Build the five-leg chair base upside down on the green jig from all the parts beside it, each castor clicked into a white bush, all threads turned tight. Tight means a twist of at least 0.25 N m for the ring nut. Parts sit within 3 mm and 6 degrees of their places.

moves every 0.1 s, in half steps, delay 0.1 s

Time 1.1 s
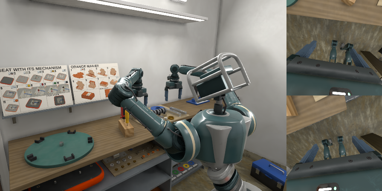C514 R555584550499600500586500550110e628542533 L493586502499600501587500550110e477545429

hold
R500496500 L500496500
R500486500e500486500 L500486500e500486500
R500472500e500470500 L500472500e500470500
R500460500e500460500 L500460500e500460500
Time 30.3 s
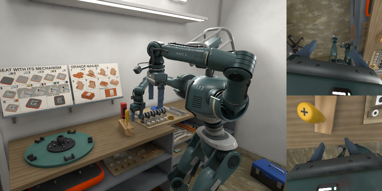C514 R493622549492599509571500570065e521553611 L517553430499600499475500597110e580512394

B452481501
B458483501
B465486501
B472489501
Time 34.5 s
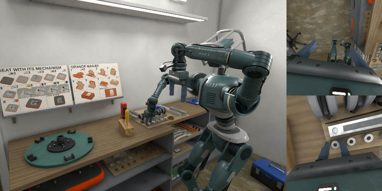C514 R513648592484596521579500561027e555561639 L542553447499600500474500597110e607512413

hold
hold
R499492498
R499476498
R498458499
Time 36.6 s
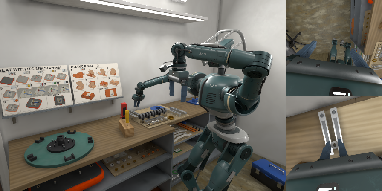C514 R482628646478593529579500561024e565559646 L542553447499600500474500597110e607512414

R448510590505500505500
R453518579505500503500
R460534564e455514466
R473542540503500503500e464512470
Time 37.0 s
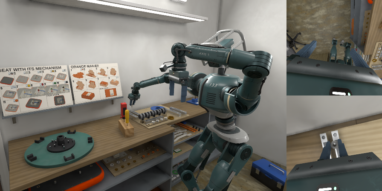C514 R473630663475591532579500561024e559560641 L542553447499600500474500597110e607512414

R487542517
R498530501
R501514498
hold
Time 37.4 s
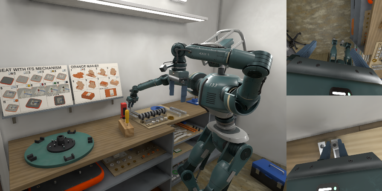C514 R469638668474590534579500561024e553563637 L541553447499600500474500597110e607512414

hold
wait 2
R501504498
R501508498
R501508498
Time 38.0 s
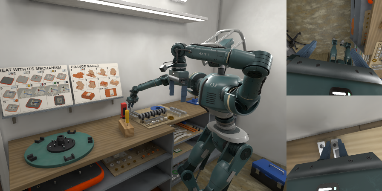C514 R469639668474590534580500561024e553563637 L542553447499600500474500597110e607512414

R501508498
R503506495
R506504493
R506504493495500497500
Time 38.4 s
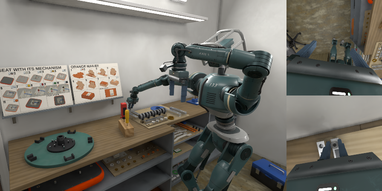C514 R469640668474590534580500561024e553564637 L542553447499600500474500597110e607512414

R503506495491500494500
R499504502487500488500
R497502505483500485500
R497508505485500488500
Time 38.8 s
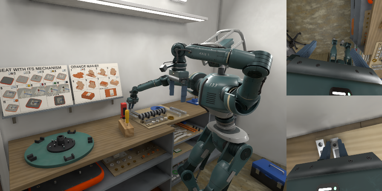C514 R470641667479594528580500561024e551565635 L542553447499600500474500597110e607512414

R497512503489500493500
R499512502
R499510502501500498500
hold
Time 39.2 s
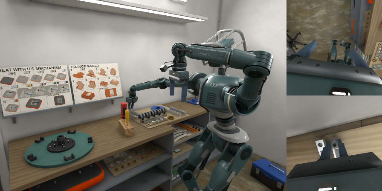C514 R470641668484597520580501561024e545569628 L542553447499600500474500597110e607512414

hold
R500524500
R500538500
R502548501501498498500
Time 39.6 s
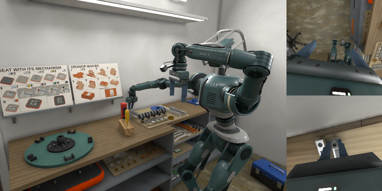C514 R470642668484597520580500560024e544570627 L542553447499600500474500597110e607512414

R502554499
R502550499499498496500
R502534499
R501516498501500498500
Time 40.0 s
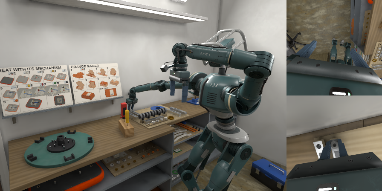C514 R470645668484597520579501561024e542575622 L542553447499600500474500597110e607512413

R500500500502500501500
R500496500
hold
hold
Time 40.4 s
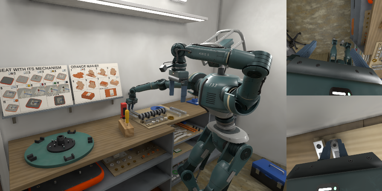C514 R469645668484597520579501561024e545572627 L541553448499600499474500597110e607512414

hold
R500498500500500500529
hold
hold
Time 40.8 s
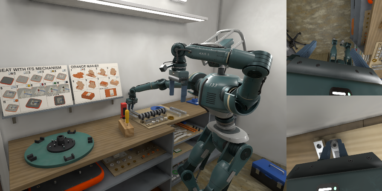C514 R469645668484597521579500561026e545571627 L541553448499600500474500597110e607512414

hold
hold
hold
R500498500
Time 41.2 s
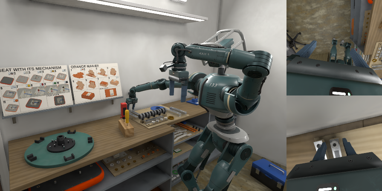C514 R469645668484596521579500561053e545571628 L542553447499600500474500597110e607512414

R500484500
R501468496
R509456480
R521450460499500498500e543446548
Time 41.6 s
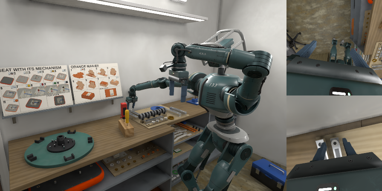C514 R470640667484596521579500561053e546569630 L541553447499600500474500597110e607512414

R535458437e553454551
R545470415497500497500e556468548 Le500498500
R548476405
R548480403497500497500
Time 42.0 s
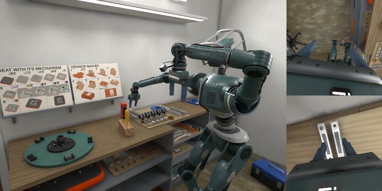C514 R478631652485597519579500561053e557559641 L542553447499600500474500597110e607511413

R549478401495500497500
R548478403
R548478403497500497500
R548478403495500497500
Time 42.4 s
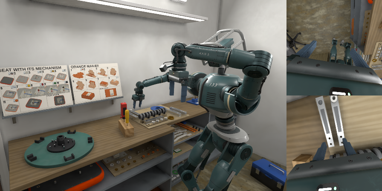C514 R489626630486598517579500561053e565558646 L542553447499600500474500597110e607511414

R548486405
R544496412497500497500e493492494
R530514442
R513528472499500498500
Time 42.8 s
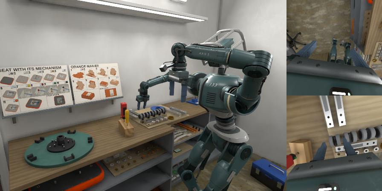C514 R498624611488598515579501561053e566557646 L542553447499600500474500597110e607511414

R504526493
hold
hold
R500500500
hold
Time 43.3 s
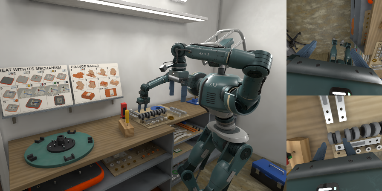C514 R499628609489598515580500561053e564557645 L542553447499600500474500597110e607511414

hold
R499518502
R501536502
R499546502
R500548500
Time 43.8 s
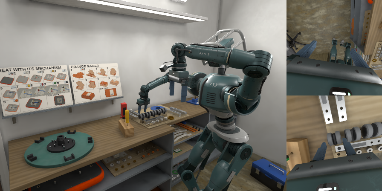C514 R499632610489598515580500561053e564558645 L542553447499600500474500597110e608511414

R501544498
R500536500
R500522500
hold
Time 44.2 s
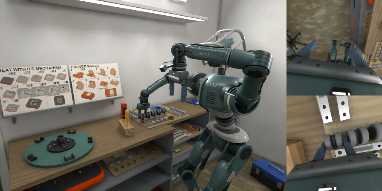C514 R499641610489598515580500561053e562560643 L542553447499600500474500597110e608511414

hold
hold
R500498500498500499460
R500500500498500499460
R500500500500500500460
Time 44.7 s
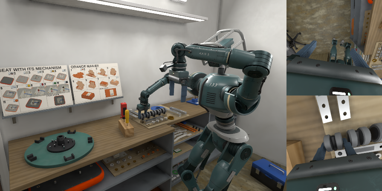C514 R499642610489598514580500561050e562560643 L541553447499600500474500597110e608511414

R500500500500500500490
R499492502500500500490
R499478502500500500490
R497458503
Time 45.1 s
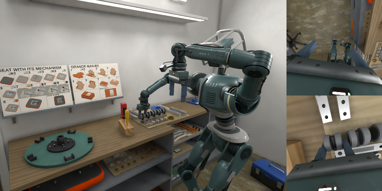C514 R499642610489598514580500561047e562560644 L541553447499600500474500597110e607511414

R494444507
R487440526502500501500
R476452552
R464466575502500501500
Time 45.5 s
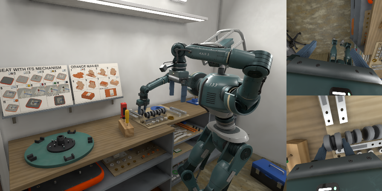C514 R498631612488598515579500561047e565559645 L542553447499600500474500597110e607511414

R456480588503500503500e505492503 Le499500502
R455488594505500503500
R454490596
R454490596503500503500
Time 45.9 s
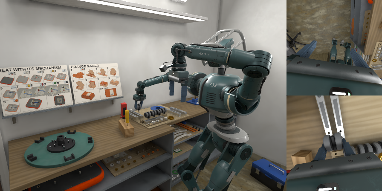C514 R489625631487598517579500561047e566557646 L541553447499600500474500597110e608511414

R454490596505500503500
R454492596505500503500
R455496592
R459510578503500503500e453504467
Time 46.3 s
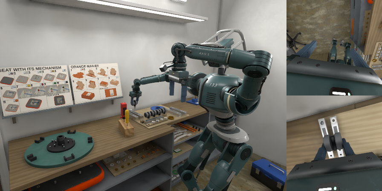C514 R479623652486597519579500561047e561557643 L542553447499600500474500597110e608511414

R463526561e450512462
R470534542e453520459
R478534527
R488522515
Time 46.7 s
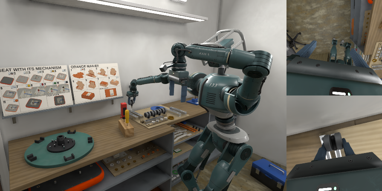C514 R471628666484597520579500561047e551560635 L541553447499600500474500597110e608511414

R496510507
hold
hold
hold
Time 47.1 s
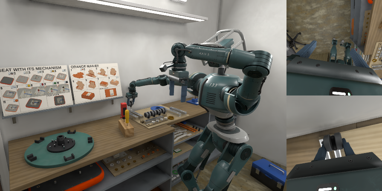C514 R470631668484597520579500561047e547563631 L542553447499600500474500597110e608511414

hold
R496502499
R494506498
R495508497
R498506499
